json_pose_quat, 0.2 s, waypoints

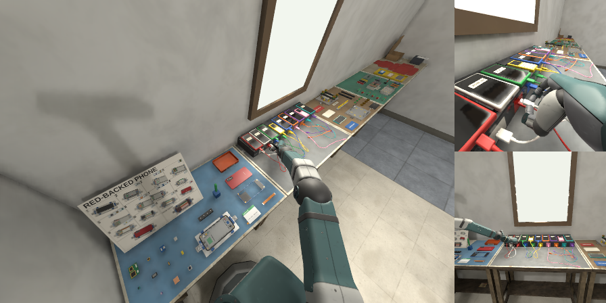R 644 586 59, -3 61 -79, 100 7 2, 0, tips 17 37 105, 19 58 108, 6 45 63. Base. Head 52 50. Camera -13 234 825, 40 51 -77, 79 -62 0
{"arm": {"position": [0.644, 0.586, 0.059], "rotation": [0.232, -0.644, -0.693, -0.228], "gripper": 0.000, "thumb": [0.017, 0.037, 0.105], "index": [0.019, 0.058, 0.108], "middle": [0.006, 0.045, 0.063]}, "base": [0.000, 0.000, 0.000], "head": [0.908, 0.873]}

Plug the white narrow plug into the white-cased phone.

{"arm": {"position": [0.645, 0.584, 0.059], "rotation": [0.235, -0.647, -0.689, -0.229], "thumb": [0.020, 0.051, 0.098], "index": [0.022, 0.043, 0.100]}}
